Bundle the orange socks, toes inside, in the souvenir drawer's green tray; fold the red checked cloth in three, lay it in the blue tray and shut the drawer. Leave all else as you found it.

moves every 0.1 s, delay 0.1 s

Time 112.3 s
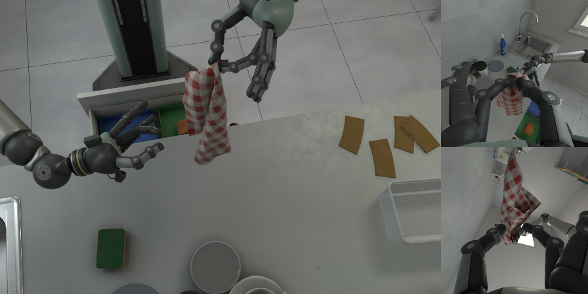C569 R479682324593478529482542589028t500476645i523603629m500522646r477602629e359679368 L510628339436547439431501572000t500512644i523420644m500494645r477420643e582620452

R504495500497497498500
hold
hold
R498499501
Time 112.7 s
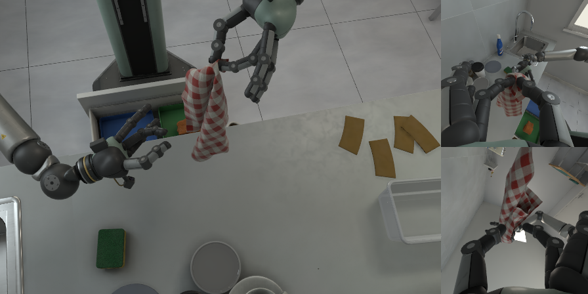C569 R482680324591477535479548585028t500476645i523603629m500522646r477602629e365678366 L510628339434547441433500574000t500512644i523420644m500494645r477420643e582620452

hold
hold
L498500500
L498500500500500499500
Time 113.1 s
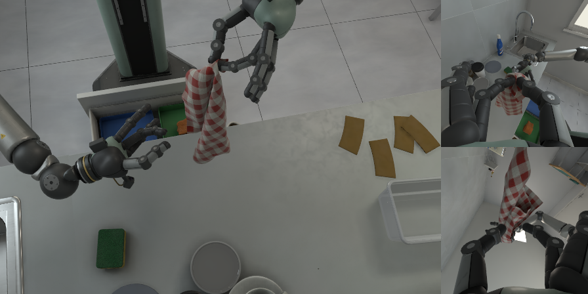C569 R482680324591477535479548585028t500476645i523603629m500522646r477602629e364678366 L510628339434547441433500574000t500512644i523420644m500494645r477420643e582620452

R498499501 L498499501
hold
hold
L499499501
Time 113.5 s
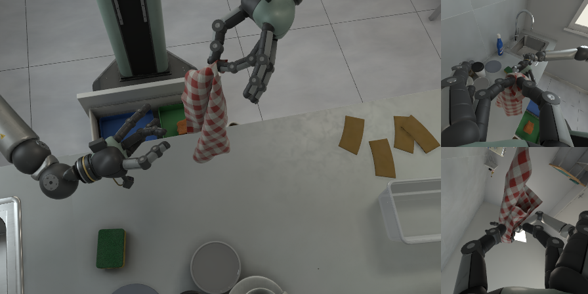C569 R482680324591477535479548585028t500476645i523603629m500522646r477602629e364678366 L510628339435547441433500574000t500512644i523420644m500494645r477420643e582620451

hold
hold
hold
hold
hold
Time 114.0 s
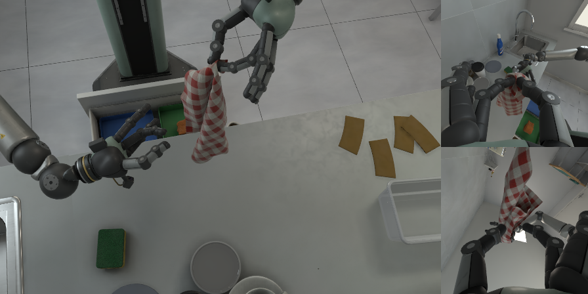C569 R482680324591477535479548585028t500476645i523603629m500522646r477602629e364678366 L510628339435547441433500574000t500512644i523420644m500494645r477420643e582620451

hold
hold
hold
R503497502500500499500
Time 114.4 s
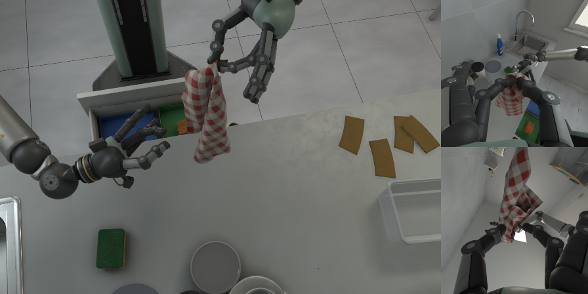C569 R482680324591477535479548585028t500476645i523603629m500522646r477602629e364678366 L510628339435547441433500574000t500512644i523420644m500494645r477420643e582620451

R507496504499499498500
R512495505498498497500
R515494506498499497500t500501500m500499500
R517493507499499496500
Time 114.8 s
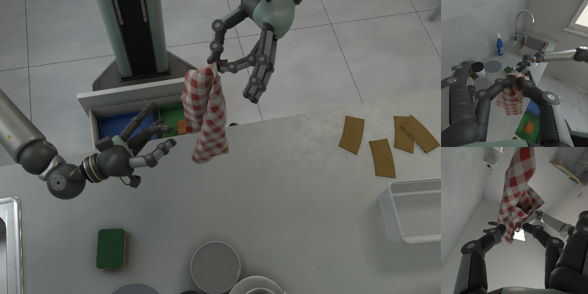C569 R486678325590475537479550584028t500476645i523603629m500522646r477602629e367679365 L510628339435547441433500574000t500512644i523420644m500494645r477420643e582620451

R517493507498498496500
R518493507498498496500
R516493507498499496500
R512494506499499497500
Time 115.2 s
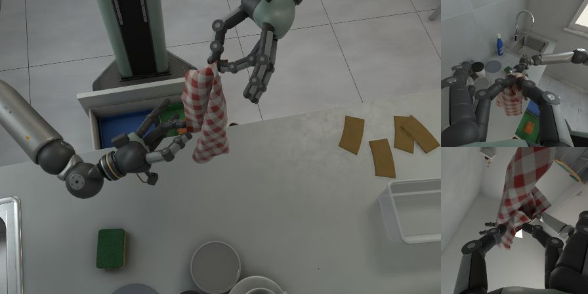C569 R494676327587471540480554582027t500477645i523603629m500521646r477602629e375679364 L510628339435547441433500574000t500512644i523420644m500494645r477420643e582620451

R508496505499499498500
R504497503
hold
hold
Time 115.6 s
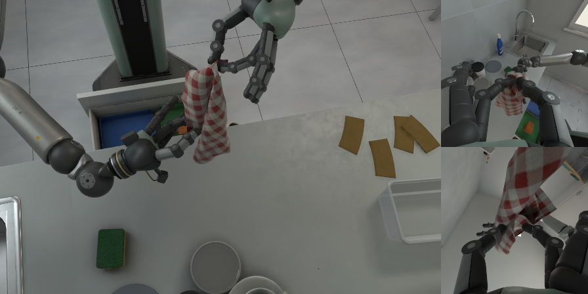C569 R498674329586469541481555581027t500477645i523603629m500521646r477602629e379680364 L510628339435547441433500574000t500512644i523420644m500494645r477420643e582620451

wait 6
Rt500504499i500499501m500495499r500499501
Rt500501500i500499500m500499500r500501500
Rt500503499m500497499r500500501
Rt500506499i500497503m500492498r500496503
R499498501t500502500i500502499m500499500r500499501
Rt500502500i500501500m500498500
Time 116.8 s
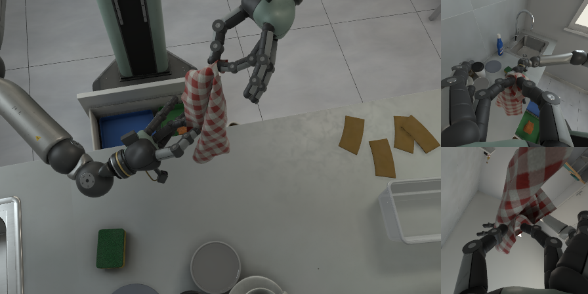C569 R498674329586470541481555581016t500481644i523601630m500515645r477600632e379680364 L510628339435547441433500574000t500512644i523420644m500494645r477420643e582620451

Rt500506498i500498502m500492497r500501499
Rt500501500i500500499m500500501r500502498
Rm500501501
Rt500504499i500499500m500496499r500501499
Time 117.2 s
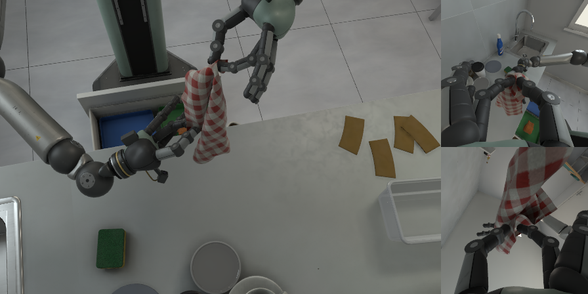C569 R498674329586470541481555581011t500484644i523600631m500512645r477599632e379680364 L510628339435547441433500574000t500512644i523420644m500494645r477420643e582620451

Rt500500501i500503497m500501501r500503497
Rt500502500i500504497m500497499r500503497
Rt500498501i500505495m500503502
Rt500502501i500504496m500500501
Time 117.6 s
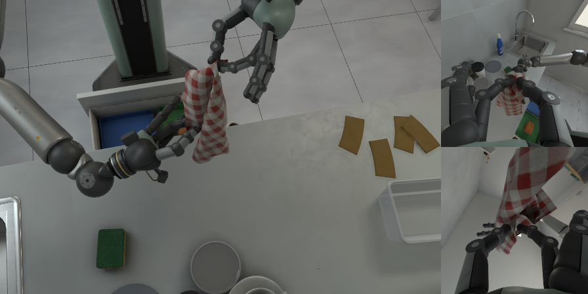C569 R498674329586470541481555581009t500485644i523600631m500512645r477599633e379680364 L510628339435547441433500574000t500512644i523420644m500494645r477420643e582620451

Rt500503501m500498501r500504496
Rt500504500m500496500
Rt500505500m500496500
Rt500505500m500496500
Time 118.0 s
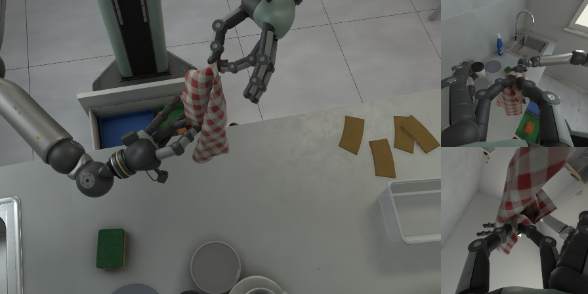C569 R498674329586470541481555581004t500488645i523602629m500509646r477598633e379680364 L510628339435547441433500574000t500512644i523420644m500494645r477420643e582620451

Rt500505500m500496500
Rt500505500m500496500
Rt500506500m500495500
Rt500506499m500494499
Rt500504498m500495498
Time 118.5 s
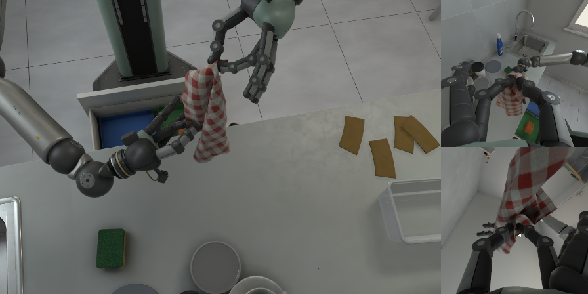C569 R498674329586470541481555581000t500491646i523602629m500508648r477598633e379680364 L510628339435547441433500574000t500512644i523420644m500494645r477420643e582620451

Rt500510495i500497503m500487494r500503498
Rt500514493i500495504m500480490r500499501
Rt500517492i500494505m500477488r500496503
Ri500494505r500493506
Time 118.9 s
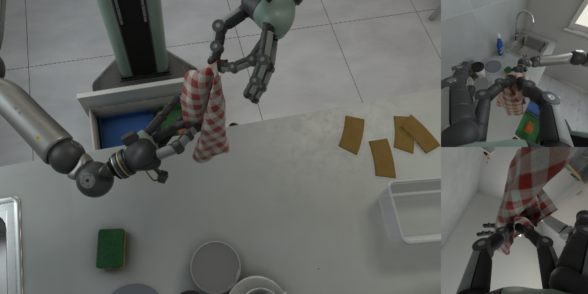C569 R498674329586470541481555581000t500491646i523599632m500507647r477599633e379680364 L510628339435547441433500574000t500512644i523420644m500494645r477420643e582620451

Ri500494505r500493505
Ri500493505r500494504
Ri500493504
Ri500493504
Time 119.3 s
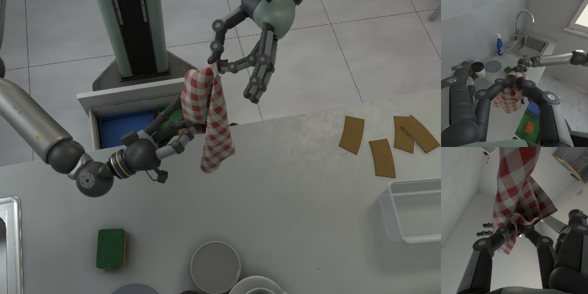C569 R498674329586470541481555581000t500492646i523592638m500508648r477587641e379680364 L510628339435547441433500574000t500512644i523420644m500494645r477420643e582620451

Ri500493504r500503498
Ri500493504
Ri500493504
Ri500494503r500503498
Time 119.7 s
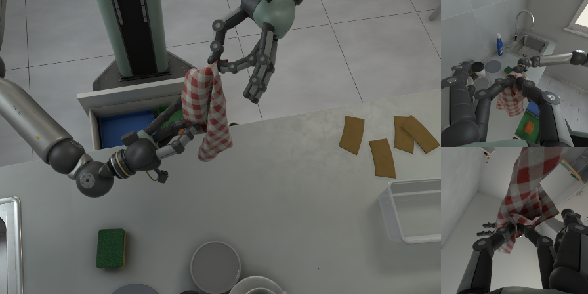C569 R498674329586470541481555581000t500492646i523583643m500508648r477586642e379680364 L510628339435547441433500574000t500512644i523420644m500494645r477420643e582620451

hold
Ri500497501
hold
hold
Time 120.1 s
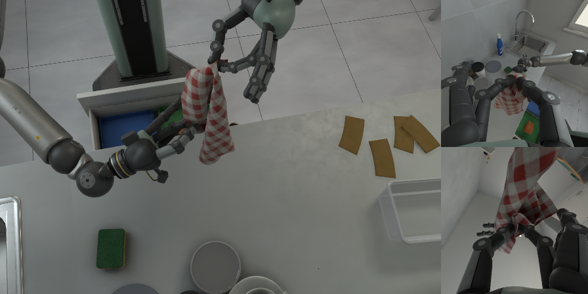C569 R498674329586470541481555581000t500492646i523577645m500508648r477586642e379680364 L510628339435547441433500574000t500512644i523420644m500494645r477420643e582620451

hold
hold
hold
R495495499501503506500 L504506497
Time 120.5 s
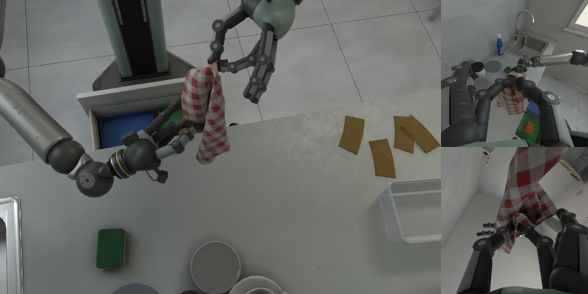C569 R498674329586470541481555581000t500492646i523577645m500508648r477586642e379680364 L510628339435547441433500574000t500512644i523420644m500494645r477420643e582620451

R490490497502507513500 L510515493e501503498
R485484495502511520500 L515527490e501503499
R482481495503514527500 L517534488e499496501
R481476495503516531500 L514531492t500496499i500494497m500503499r500495498e498493502
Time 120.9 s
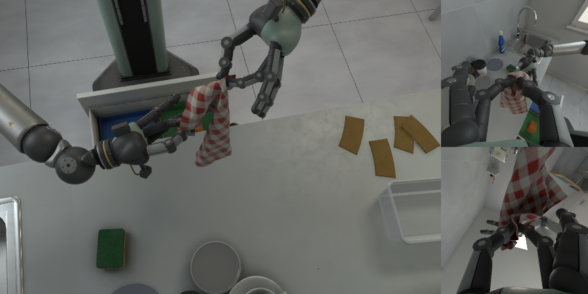C569 R494670326595488529479547586000t500492646i523577645m500508648r477586642e368672363 L515637335435547441433500574000t500512644i523420644m500494645r477420643e582621451

R481473496503516533500 L507522497t500499500i500485491m500498501r500486492e498495501
R483472497504516533500 L501518501t500503500i500481488m500494501r500482489e499498499
R485471498504517534500 L499518501t500502500i500485489m500495501r500484489e499498499
R487471499503517534500 L499517501t500505500i500490492m500493501r500490492e499498499
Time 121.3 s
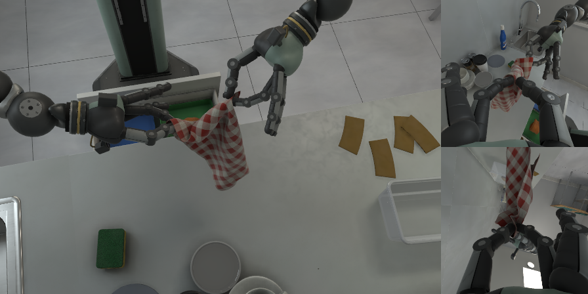C569 R485659324592540504484529594000t500492646i523577645m500508648r477586642e354640364 L518649333435547441433500574006t500513645i523402633m500490646r477402633e582619453

R489471500503517534500 L498519502t500502501i500495496m500497501e499498498
R492471501504517533500 L497519503t500505500m500495500e499497498
R494472503504518534500 L497519503t500502500m500499500r500497497e498497496
R497477506504517533500e576430528 L498518504t500504500m500496500e498497498
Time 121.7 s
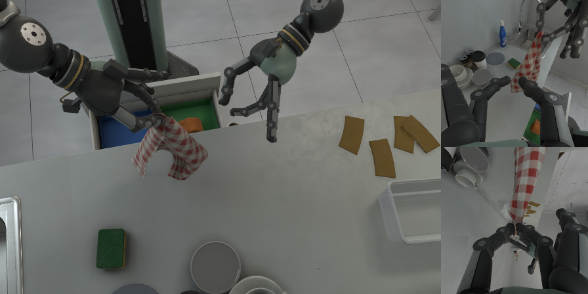C569 R480648323561578487498517598000t500492646i523577645m500508648r477586642e372609368 L517657333435547441433500574014t500517645i523397629m500485646r477400632e581618453

R501481508504515531500e585437540 L499517505t500501500m500499500e498496498
R502486507503513525500e581454543 L503516509505496507500t500504500m500496500e504510504
R502489505502510519500e571473540 L507517514512491516500t500506500m500494500e512531512
R500493503501506511500 L511518520517487523500t500505500m500495500e515545521
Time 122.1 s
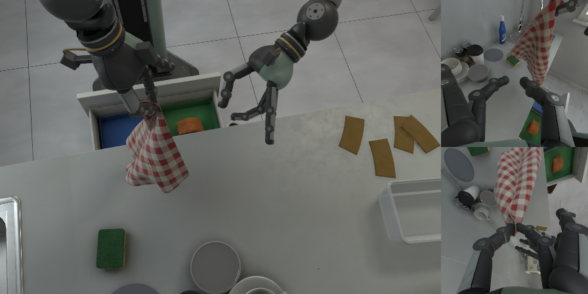C569 R480642325525596484512513598000t500492646i523577645m500508648r477586642e404588383 L519665337433545441429486569022t500520645i523397629m500481647r477400631e584623456

R500496502 L516517523520484526500e512545527
L517516525521484527500e507539529
L516515525521484527500e504531531
L517516526521484527500
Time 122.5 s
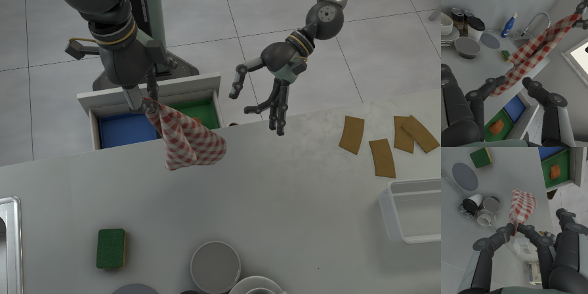C569 R480641325521596484513514598000t500492646i523577645m500508648r477586642e408587386 L526672345432539438429445544027t500523645i523397629m500478647r477400631e587637466

L517515526520485527500
L515516525520484528500
L512516522520484528500
L505515518521485528500
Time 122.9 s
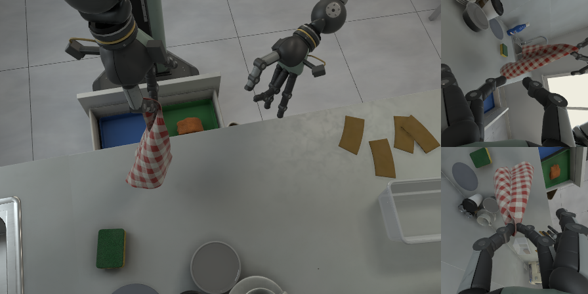C569 R480641325521596484513514598000t500492646i523577645m500508648r477586642e408587385 L534680356433531432457410501027t500523645i523397629m500478647r477400631e587650484

L499514515521486528500
L493514512521487529500
L490513510520489530500
L487512507519491530500
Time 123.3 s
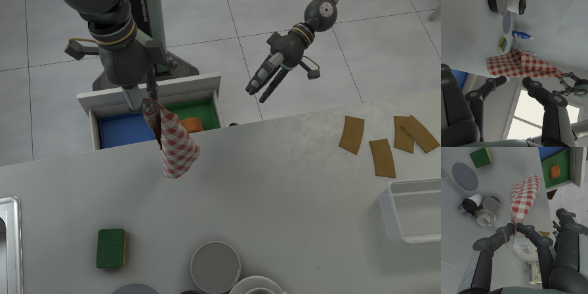C569 R480641325521596484513514598000t500492646i523577645m500508648r477586642e408587385 L533685361435527429495405469028t500523645i523397629m500478647r477400631e586653490

L483512504519491531500
L478512502519491531500
L475512501520491532500
L473512501520491532500
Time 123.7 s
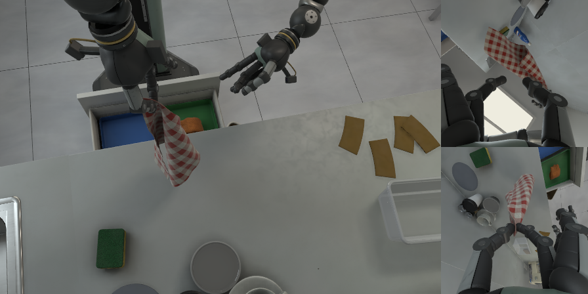C569 R480641325521596484513514598000t500492646i523577645m500508648r477586642e408587385 L525691363434518427545431443028t500523645i523397629m500478647r477400631e586653488

L473512501519491531500t500499500m500501500r500498498
L473512501519491531500r500497497
L474511501519491530500
L478509501516492525500e503502481
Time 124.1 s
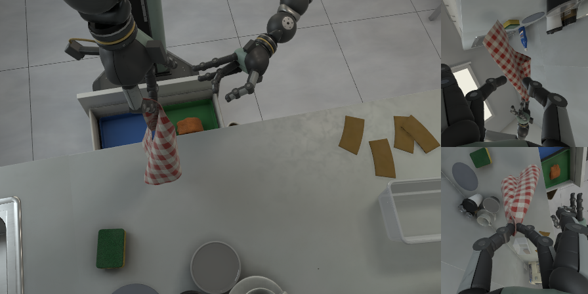C569 R480641325521596484513514598000t500492646i523577645m500508648r477586642e408587385 L514697363438512422575478437026t500523645i523397629m500479647r477400632e587651480

L483507501512494519500r500496496e501504486
L490504501507497511500e500504492
R498498502500500500500 L496500501502499504500
hold
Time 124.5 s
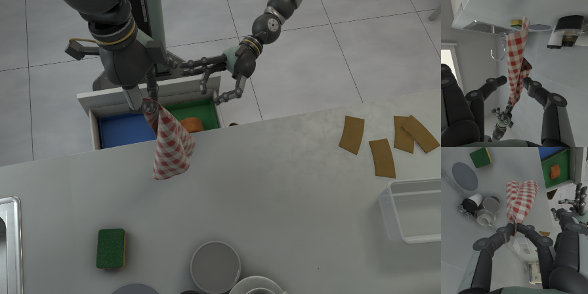C569 R480641325521596484513514598000t500492646i523577645m500508648r477586642e409588386 L509699363441511420580500440026t500523645i523397629m500479647r477400631e588653477

hold
hold
hold
hold
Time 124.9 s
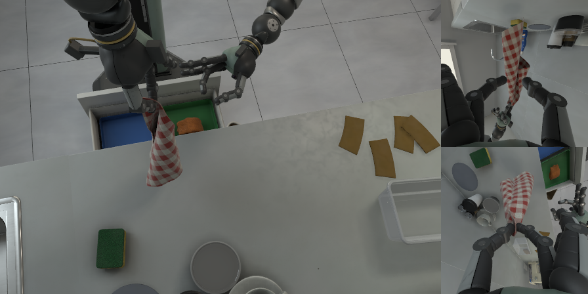C569 R480641325521596484513513598000t500492646i523577645m500508648r477587642e409588386 L509699363441511420580500440026t500523645i523397629m500479647r477400631e588653477

R498500501
hold
hold
hold
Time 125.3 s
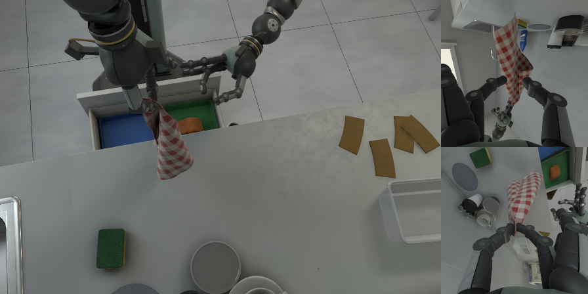C569 R480641325521596484513513598000t500492646i523577645m500508648r477587642e409588386 L509699363440511420580500440026t500523645i523397629m500479647r477400631e588653477

hold
hold
hold
hold
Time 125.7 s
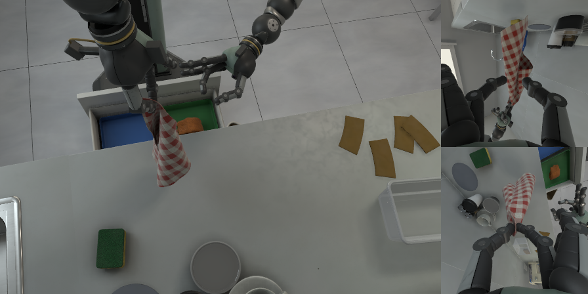C569 R480641325521596484513513598000t500492646i523577645m500508648r477587642e409588386 L509699363440510420580500440026t500523645i523397629m500479647r477400631e588653477

hold
hold
hold
hold
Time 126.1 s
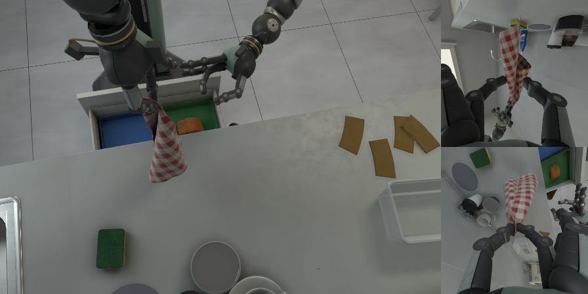C569 R480641325521596484513513598000t500492646i523577645m500508648r477587642e409588386 L509699363440510420580500440026t500523645i523397629m500479647r477400631e588653477

hold
hold
hold
hold
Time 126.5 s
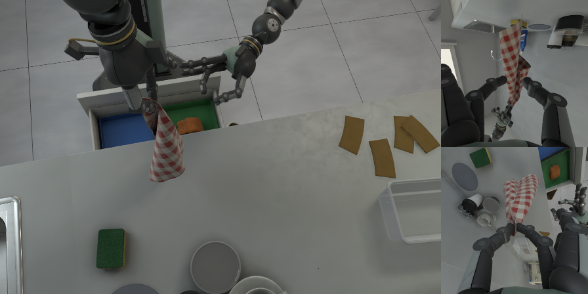C569 R480641325521596484513513598000t500492646i523577645m500508648r477587642e409588386 L509699363440510420580500440026t500523645i523397629m500479647r477400631e588653477

hold
hold
hold
hold
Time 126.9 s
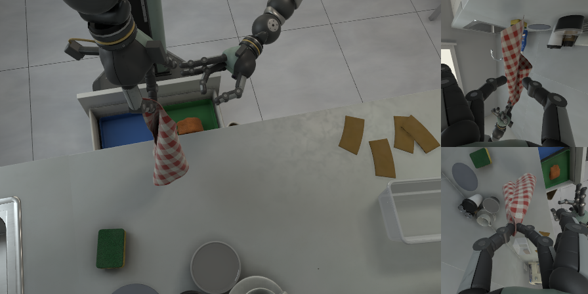C569 R480641325521596484513513598000t500492646i523577645m500508648r477587642e409588386 L509699363440510420580500440026t500523645i523397629m500479647r477400631e588653477

hold
hold
hold
hold
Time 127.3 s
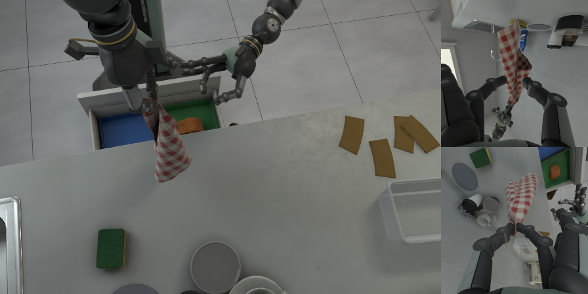C569 R480641325521596484513513598000t500492646i523577645m500508648r477587642e409588386 L509699363440511420580500440026t500523645i523397629m500479647r477400631e588653477

hold
hold
hold
hold
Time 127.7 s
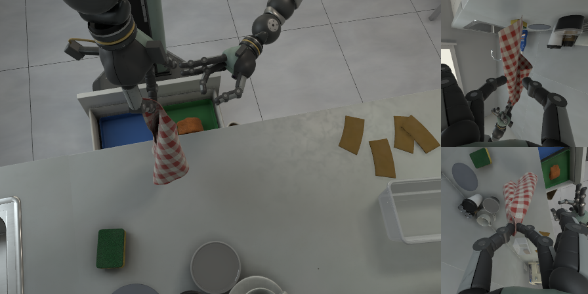C569 R480641325521596484513513598000t500492646i523577645m500508648r477587642e409588386 L509699363440510420580500440026t500523645i523397629m500479647r477400631e588653477

hold
hold
hold
hold
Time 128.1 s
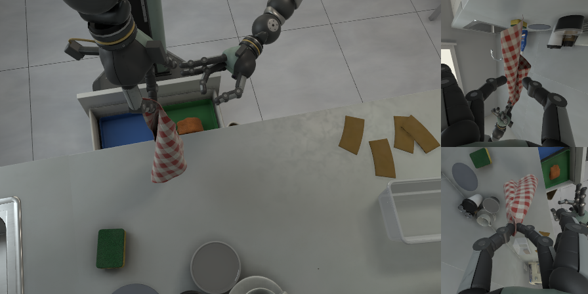C569 R480641325521596484513513598000t500492646i523577645m500508648r477587642e409588386 L509699363440511420580500440026t500523645i523397629m500479647r477400631e588653477

hold
hold
hold
hold
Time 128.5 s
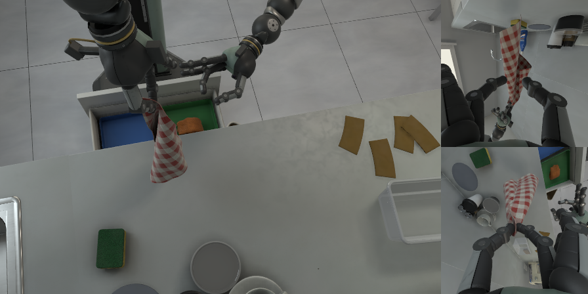C569 R480641325521596484513513598000t500492646i523577645m500508648r477587642e409588386 L509699363440511420580500440026t500523645i523397629m500479647r477400631e588653477

hold
hold
hold
hold
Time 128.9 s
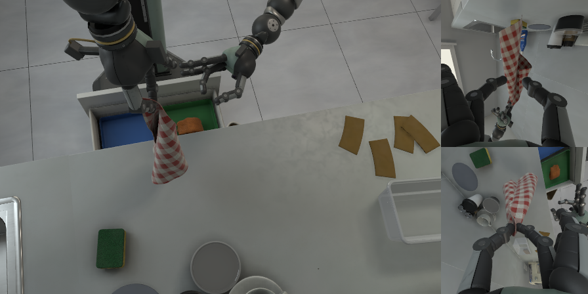C569 R480641325521596484513513598000t500492646i523577645m500508648r477587642e409588386 L509699363440510420580500440026t500523645i523397629m500479647r477400631e588653477

hold
hold
hold
hold
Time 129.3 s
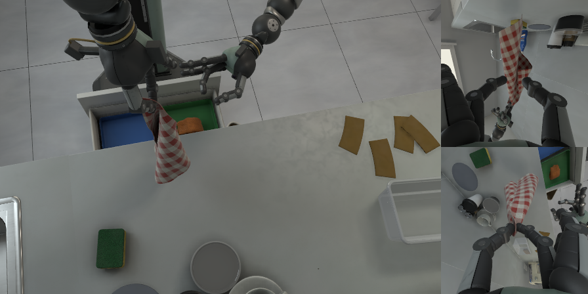C569 R480641325521596484513513598000t500492646i523577645m500508648r477587642e409588386 L509699363440511420580500440026t500523645i523397629m500479647r477400631e588653477

hold
hold
hold
hold
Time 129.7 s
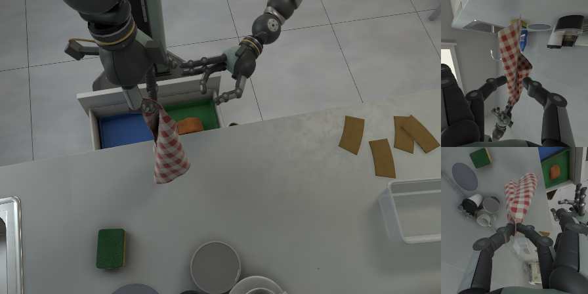C569 R480641325521596484513513598000t500492646i523577645m500508648r477587642e409588386 L509699363440511420580500440026t500523645i523397629m500479647r477400631e588653477

hold
hold
hold
hold
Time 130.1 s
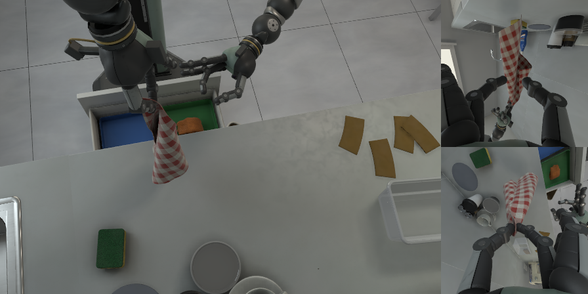C569 R480641325521596484513513598000t500492646i523577645m500508648r477587642e409588386 L509699363440511420580500440026t500523645i523397629m500479647r477400631e588653477

hold
hold
hold
hold
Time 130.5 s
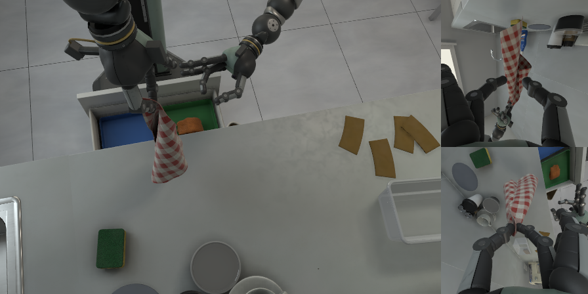C569 R480641325521596484513513598000t500492646i523577645m500508648r477587642e409588386 L509699363440510420580500440026t500523645i523397629m500479647r477400631e588653477

hold
R498498502e502497501 L498498497501504504500
R498497503500499500500e501495503 L497496491502508509500t500501500m500499500e501501484
R497496503500498500500e501495504 L496494485503513514500
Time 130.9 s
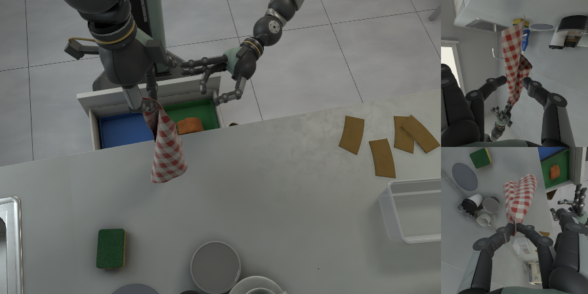C569 R480641325521596484513514598000t500492646i523577645m500508648r477587642e409587386 L509698362437509423578504437026t500523645i523397629m500479647r477400631e588653476

R497496504500498501500e501497506 L495495482504516517500
R498494504499497500500e501495506 L496493478504518519500
R498494504499497500500e500495505 L495493478504518520500t500501500m500499500
R497494505499497500500e501496504 L494492479504519520500
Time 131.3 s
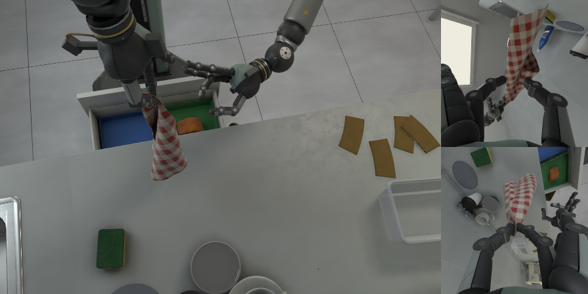C569 R480639326521597484509514599000t500492646i523577645m500508648r477587642e408585388 L507696354420495441556527422028t500523645i523397629m500478647r477400631e587655461

R497494505e502496505 L494492479504519519500t500501500
R497494505500498500500e502496505 L493493479504518519500
R497494505500497501500 L492493478505518520500t500501500m500499500
R497495505499497501500 L493494479505518520500
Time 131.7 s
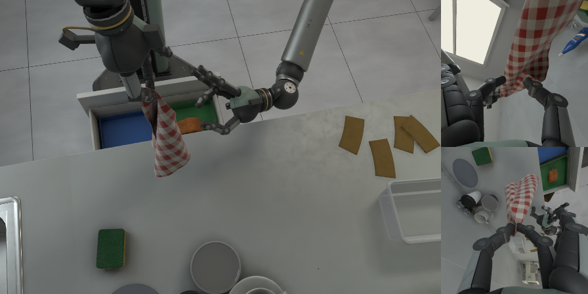C569 R479637328520597485505515599000t500492646i523577645m500508648r477587642e407582391 L504691343410471467517546413029t500524645i523397629m500477647r477400631e578671436

R498495504499497500500 L493494480504518520500t500501500
R497495504 L493494481504516518500
R497495504500498500500 L493495482504514516500
R497495504499498500500 L495495485504512514500
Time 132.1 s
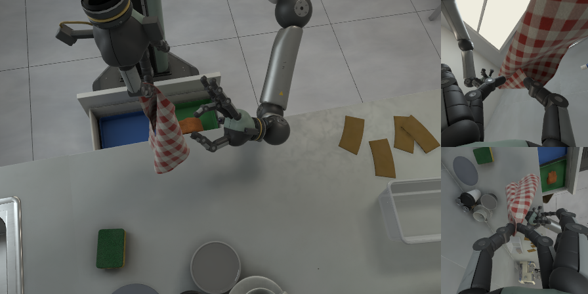C569 R479635329521597484502516599000t500492646i523577645m500508648r477587642e407581392 L501689336414451484486552416031t500525645i523397629m500477647r477400631e562691426

R498496504499498500500 L496496488504511513500
R498497503 L497496492502507509500e464517484
L498497497501503504500
hold
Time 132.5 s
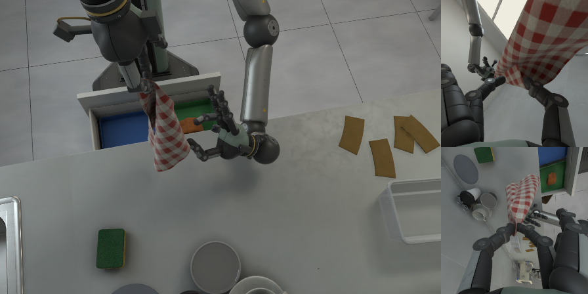C569 R479634330521597484499516599000t500492646i523577645m500508648r477587642e406580393 L500688331421439493466552422031t500525645i523397629m500477647r477400631e542705418

hold
hold
hold
hold
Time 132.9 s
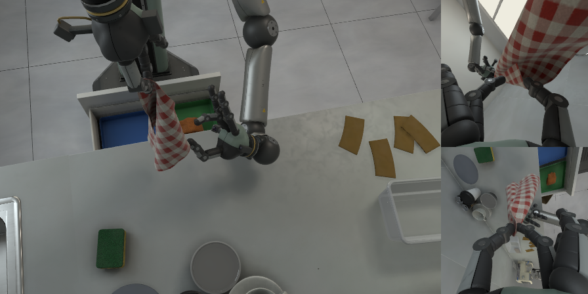C569 R479634330521597484500516599000t500492646i523577645m500508648r477587642e406580393 L500688331421439493466552422031t500525645i523397629m500477647r477400631e542705419

L498497501
hold
hold
hold
